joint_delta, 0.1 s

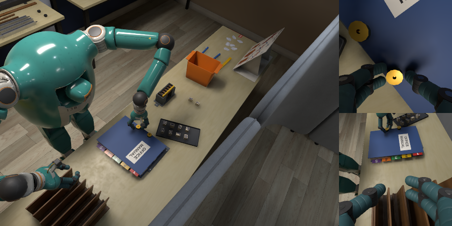R joints 35 61 6 110 108 -98 46, 399 -257 270, 0 68 -73, 100 -5 -4, 29, tips 0 -24 145, 12 23 146, -12 23 146. L joints 98 61 -110 122 -103 56 -44, 366 184 53, 0 0 -100, -61 -79 0, 28, tips 0 23 145, 12 -21 147, -12 -22 146. Torso joints 466. Base. Camera 811 -409 1152, -26 56 -78, 80 58 15

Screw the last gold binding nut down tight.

R500500500500500500500499t500500500i500500500m500500500 L501501500502501501500502t500502500i500498500m500499500
